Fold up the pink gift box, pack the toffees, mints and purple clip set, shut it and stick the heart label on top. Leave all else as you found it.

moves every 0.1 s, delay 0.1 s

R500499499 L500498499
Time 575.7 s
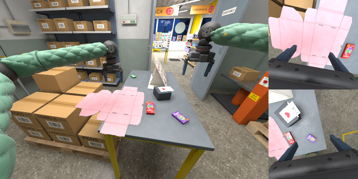C530 R587551382500600500598500479110e667514286 L460571402500600500598500479110e350532343 E512530

E490507
L500499499 E465523
E435543
E414557
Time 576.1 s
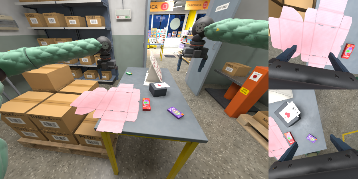C533 R574550389500600500599500487110e662513300 L447570399500600500599500487110e341531332 E508533

E414558
E435544
hold
hold
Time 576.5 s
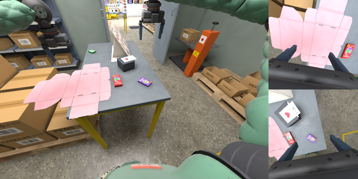C546 R518546408500600500598500520110e630509352 L394566376500600500598500520110e316527277 E488546

hold
hold
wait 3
R501497499 L501497499
R501493499e496497504 L501493499e502496506
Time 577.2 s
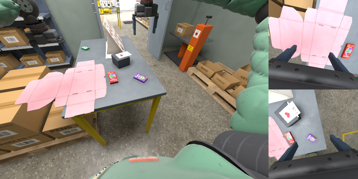C547 R513546409500600500597500523110e627509356 L390566373500600500597500523110e315527272 E487547

R501489499e496492504 L501488499e502491506
R501484498e496487504 L501484499e502486505
R501480498e496484504 L501480499e502483505
R501475499e495480504 L501475499e502479506
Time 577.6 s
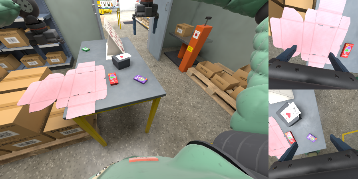C547 R513546409500600500597500523110e627509356 L390566373500600500597500523110e315527272 E487547

R501473499e495479504 L501473499e502478506
R501472499e494478504 L501472499e503478506
R500475499e495479504 L501474499e502479506
R500477499e495480504 L500476499e502480506
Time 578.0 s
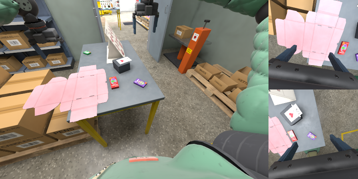C547 R513544408500600500597500523110e627508356 L390564372500600500597500523110e315526272 E487547

R501477499e495481504 L500477499e502480506
R501477499e495481504 L501477499e502480506
R501477499e495481504 L501476499e502480506
R501478499e495481504 L501478499e502481506
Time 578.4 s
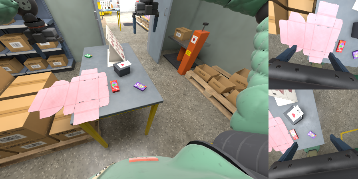C547 R513544408500600500597500523110e627508356 L390564372500600500597500523110e315526272 E487547

R501478499e495481504 L501478499e502480506
R501477499e495481504 L501477499e502480506
R501477499e495481504 L501476499e502480506
R501477499e495481504 L501477499e502480506
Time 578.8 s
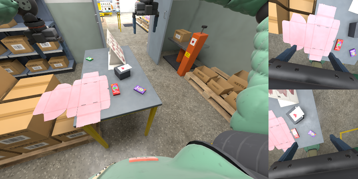C547 R513544408500600500597500523110e627508356 L390564372500600500597500523110e315526272 E487547

R501478499e495482504 L501478499e502481506
R501480499e495483504 L501480499e502482506
R501481499e495484505 L501480499e502483506
R501479499e495483505 L501478499e502482506
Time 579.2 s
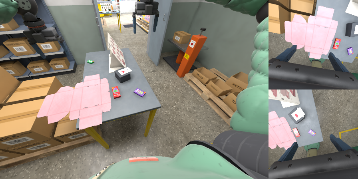C547 R513544408500600500597500523110e627508355 L390564372500600500597500523110e315526271 E487547

R501477499e495481504 L501477499e502480506
R501477498e495480504 L501478499e502480506
R501479498e495481504 L501479498e502481506
R500481499e495482505 L500480499e502481506
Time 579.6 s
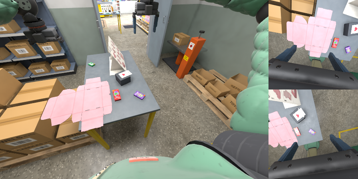C547 R513544408500600500597500523110e627508355 L390564372500600500597500523110e315526271 E487547

R500485499e495485505 L500484499e502484506
R501490499e495491505 L501490499e502491507
Le502497506
hold
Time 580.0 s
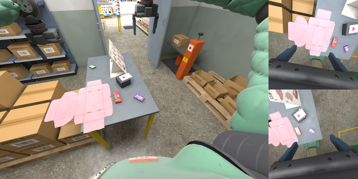C547 R513546408500600500597500523110e627509356 L390566372500600500597500523110e315527271 E487547

hold
hold
hold
hold
B500498501
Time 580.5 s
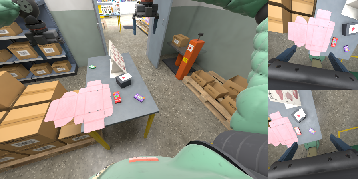C547 R513546408500600500597500523110e627509355 L390566372500600500597500523110e315527271 E487547

B500494503
B501490505
B501485507
B501480509
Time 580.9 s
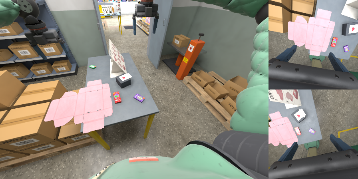C547 R513546408500600500597500523110e628509356 L390566372500600500597500523110e316527271 E487547

B501476511
B501471513
B502467515
B503463518
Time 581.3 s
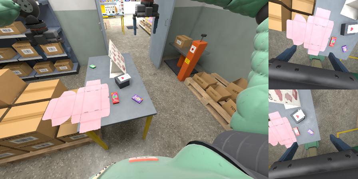C547 R513546408500600500597500523110e628509355 L390566372500600500597500523110e316527271 E487547

B503460520
B502457520
B503452522
B503450524
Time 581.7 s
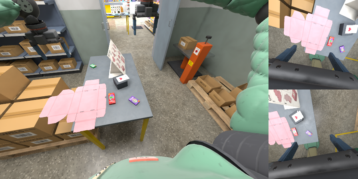C547 R513546408500600500597500523110e628509356 L390566372500600500597500523110e316527271 E487547

B503446525
B504444526
B504441528
B504441528
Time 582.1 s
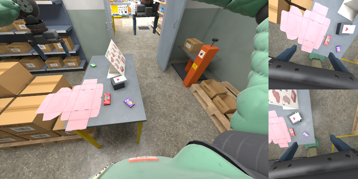C547 R513545408500600500597500523110e628509356 L390566372500600500597500523110e316527272 E487547

B504438529
B505436530
B505436530
B504435531
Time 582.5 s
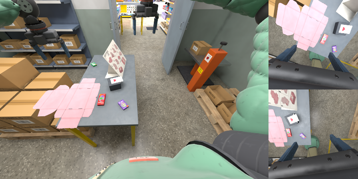C547 R513546408500600500597500523110e627509356 L390566372500600500597500523110e315527271 E487547

B505433532
B505434531
B505433531
B505434531
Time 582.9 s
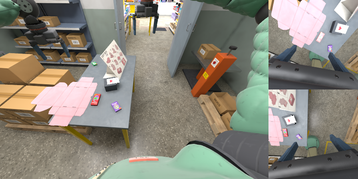C547 R513546408500600500597500523110e627509356 L390566372500600500597500523110e315527271 E487547

B504436530
B504437530
B504438530
B504440528
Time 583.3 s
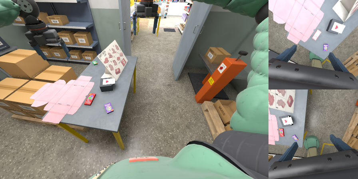C547 R513546408500600500597500523110e627509356 L390566372500600500597500523110e315527271 E487547

B504441527
B504443527
B504448525
B503451523
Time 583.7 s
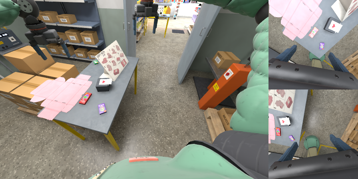C547 R513546408500600500597500523110e627509356 L390566372500600500597500523110e315527271 E487547

B503452522
B503457521
B503462519
B502464517
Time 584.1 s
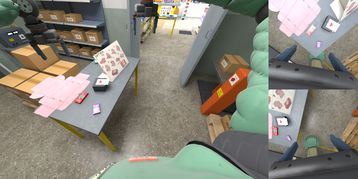C547 R513546408500600500597500523110e626509355 L390566372500600500597500523110e314527271 E487547

B502468515
B501472513
B501477510
B501481509
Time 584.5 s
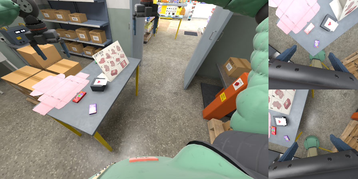C547 R513546408500600500597500523110e626509355 L390566372500600500597500523110e315527271 E487547

B501485507
B500490505
B500495503
B501498502
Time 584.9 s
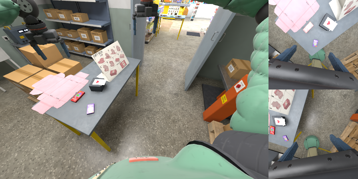C547 R513546408500600500597500523110e626509355 L390566372500600500597500523110e315527271 E487547

B503497504
B505494510
B508491515
B510488520
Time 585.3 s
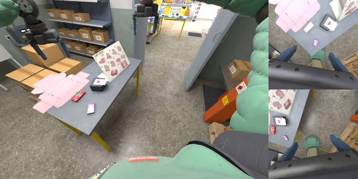C547 R513545408500600500597500523110e627509356 L390566372500600500597500523110e316527272 E487547

B513485525
B516481531
B518479535
B520476540
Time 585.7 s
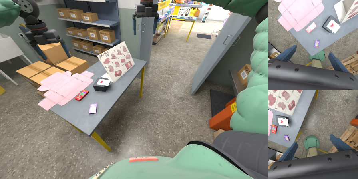C547 R513546409500600500597500523110e627509356 L390566372500600500597500523110e315527272 E487547

B523473544
B525472547
B527470551
B529467556
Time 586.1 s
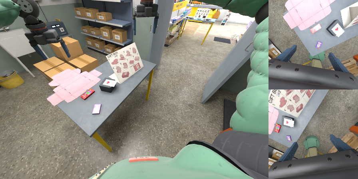C547 R513546409500600500597500523110e627509356 L390566372500600500597500523110e315527272 E487547

B531465558
B531465559
B532464562
B534462564
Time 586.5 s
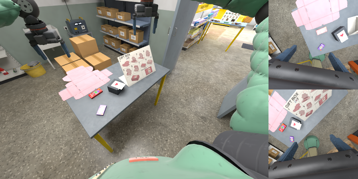C547 R513546409500600500597500523110e627509356 L390566372500600500597500523110e315527271 E487547

B535461564
B534462564
B535461566
B535461566
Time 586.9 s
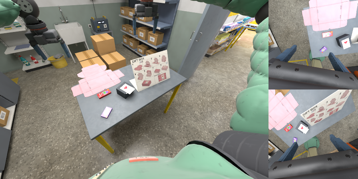C547 R513546408500600500597500523110e627509356 L390566372500600500597500523110e315527271 E487547

B536461567
B534462564
B533463563
B533463563
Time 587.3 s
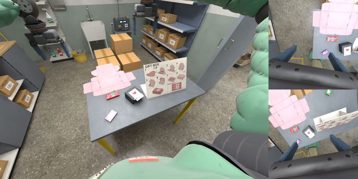C547 R513546408500600500597500523110e627509355 L390566372500600500597500523110e315527271 E487547

B531465559
B530466556
B529468554
B527469551
